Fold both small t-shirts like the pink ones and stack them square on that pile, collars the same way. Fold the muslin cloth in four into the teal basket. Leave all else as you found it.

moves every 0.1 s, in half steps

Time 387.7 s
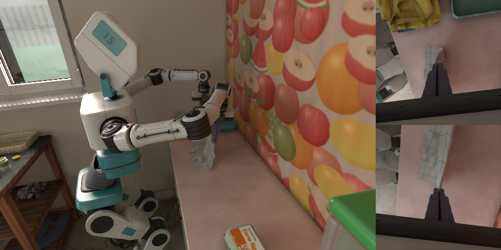C525 R527637487486599508598512517002e505577412 L516637551490599488598512518002e450572582

R537532506502502493500 L537532506502500493500
R537532506502500493500 L537532506502500493500
R537532506502500493500 L537532506502500493500
R532530505500500492500 L532530508503500492500
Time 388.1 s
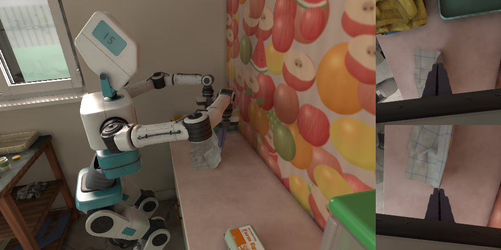C525 R535645488491599509598507517002e506580415 L524644552495599488598507518002e454577578

R530526505502500490500 L530528505502500490500
R528526506502500490500 L528526506502500490500
R530528505502500490500 L528526506502500490500e506508494
R528528503502500490500 L528528506502500490500
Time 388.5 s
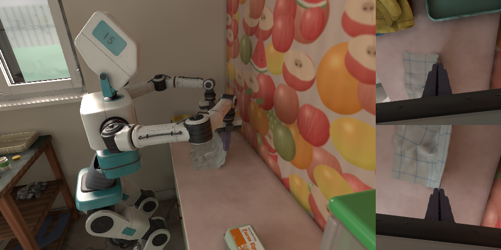C525 R541651489498599510599500517002e507582416 L530651553502599490598500518002e455580577

R525524503503500492500 L527524505502500490500
R515516505 L517516503
hold
hold
